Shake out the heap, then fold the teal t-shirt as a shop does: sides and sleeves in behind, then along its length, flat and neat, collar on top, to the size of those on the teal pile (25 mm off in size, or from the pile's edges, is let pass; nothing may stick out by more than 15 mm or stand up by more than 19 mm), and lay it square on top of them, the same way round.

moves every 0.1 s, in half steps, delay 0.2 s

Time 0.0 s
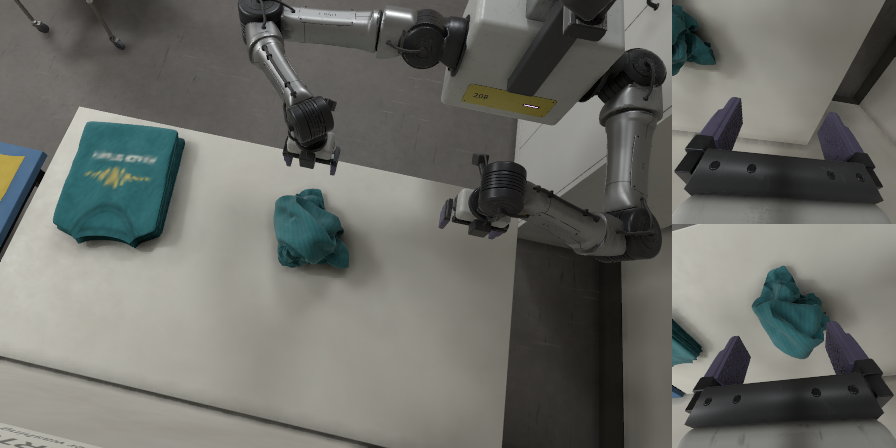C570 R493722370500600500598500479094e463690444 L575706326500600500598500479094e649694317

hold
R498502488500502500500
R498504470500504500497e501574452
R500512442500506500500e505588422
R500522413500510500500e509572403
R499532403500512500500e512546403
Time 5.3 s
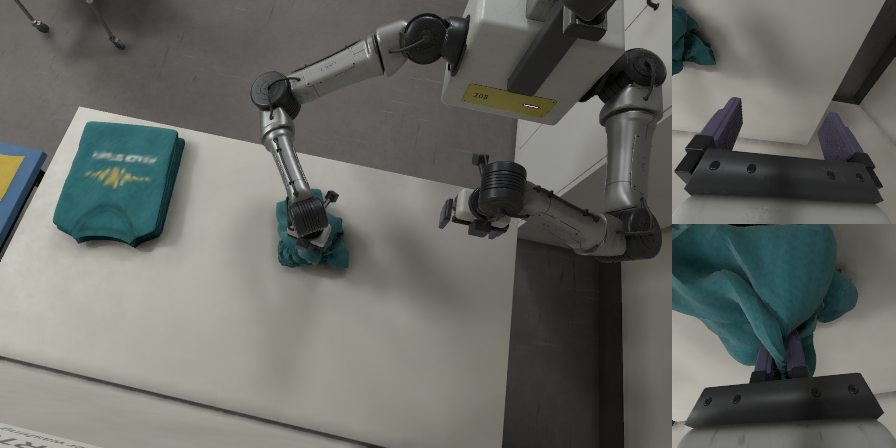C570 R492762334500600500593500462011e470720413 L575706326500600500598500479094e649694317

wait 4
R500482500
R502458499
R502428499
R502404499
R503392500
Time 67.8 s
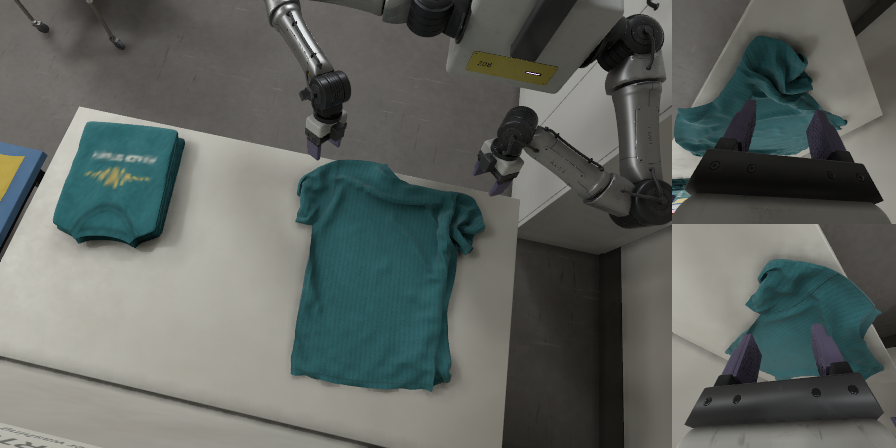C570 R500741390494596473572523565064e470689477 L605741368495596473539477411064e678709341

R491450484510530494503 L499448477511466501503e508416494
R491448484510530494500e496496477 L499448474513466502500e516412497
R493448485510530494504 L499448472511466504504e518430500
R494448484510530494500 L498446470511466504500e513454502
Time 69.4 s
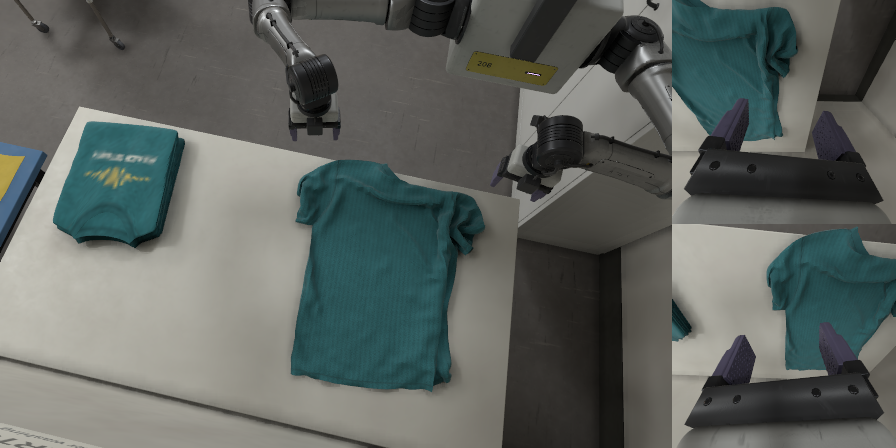C570 R495706380500600500600500505080e468684453 L604706349500600500593500462079e684675340

hold
R504508505500494500500
R508518509500486500497
R511532517500476500507
R514544522500466500505
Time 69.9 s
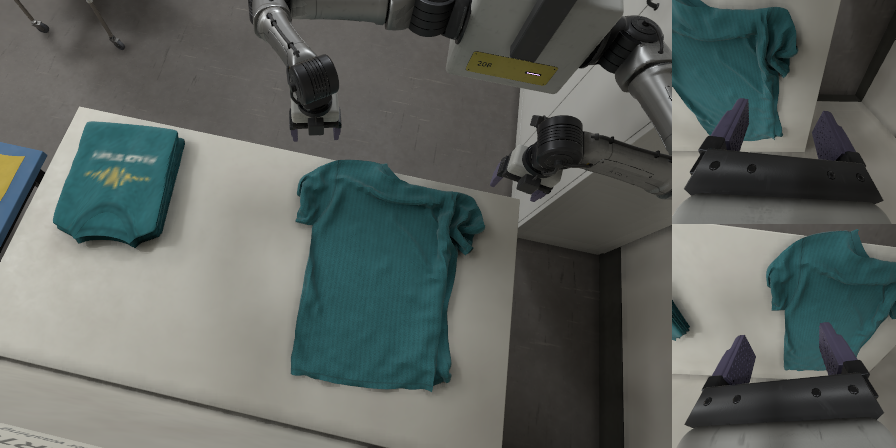C570 R495707381500600500600500508080e468684454 L604706349500600500593500462079e684675340

R518550524500462500500
R518552524500462500506
R518552521500462500500
R517550523500462500505
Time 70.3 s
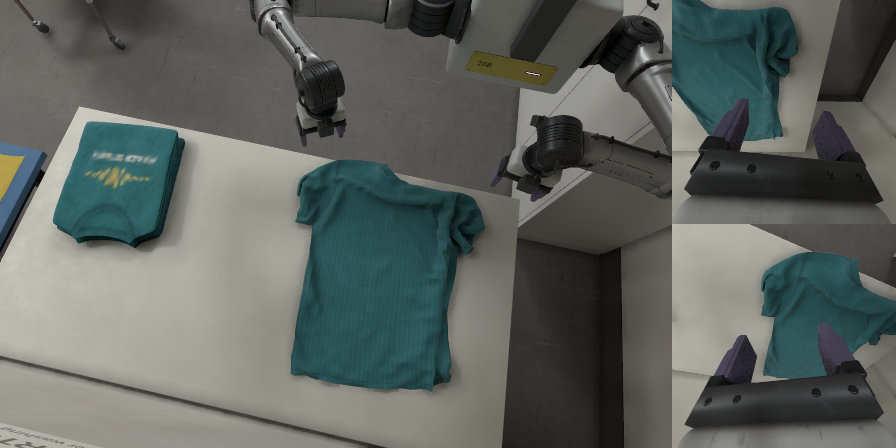C570 R499716385500600500595500532077e468687458 L604706349500600500593500462079e684675340

R517550520500462500500
R516552518500462500500
R516552518500462500500
R516552518500462500496
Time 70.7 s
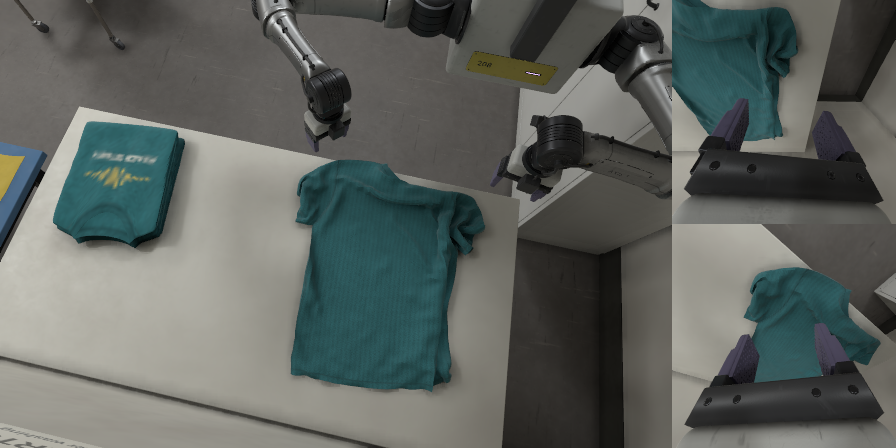C570 R502727389500600500582500557070e468688463 L604706349500600500593500462079e684675340

R514552517500462500500
R511552517500462500500
R513554515500462500500
R513554515500462500495
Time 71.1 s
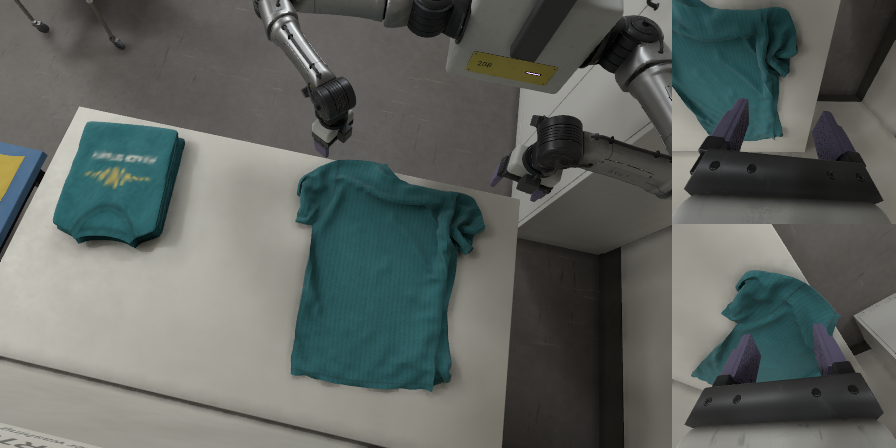C570 R505739393500600500562500578066e468690466 L604706349500600500593500462079e684675340

R515554514500462500500
R513552512500462500500
R512552511500462500500
R512554511500462500497
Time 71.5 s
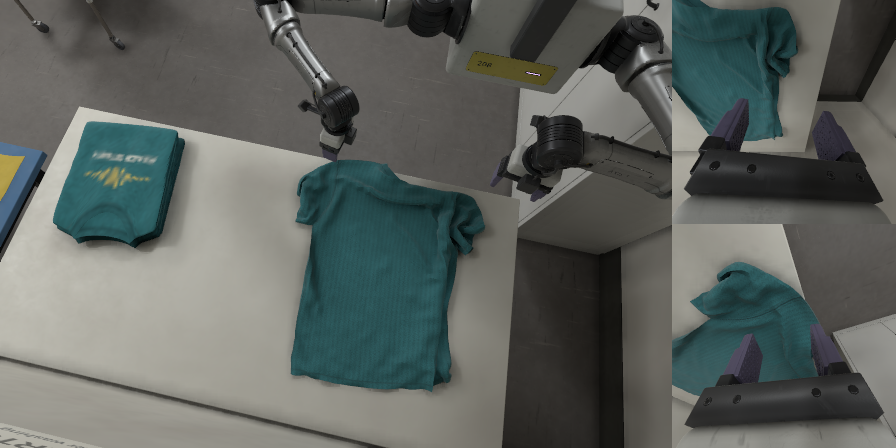C570 R508750396500600500538500593061e469691467 L604706349500600500593500462079e684675340

R512556511500464500507
R512556511500468500500
R511556509500472500500
R511556507500476500500e497508481
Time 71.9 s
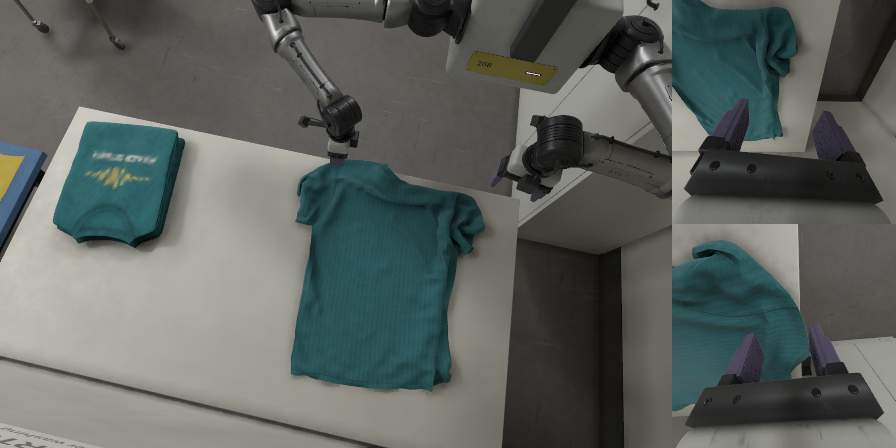C570 R511762399500600500511500599058e468694465 L604706349500600500593500462079e684675340

R507552505500482500500
R501548502500488500503
R501546502500494500500
R500542500
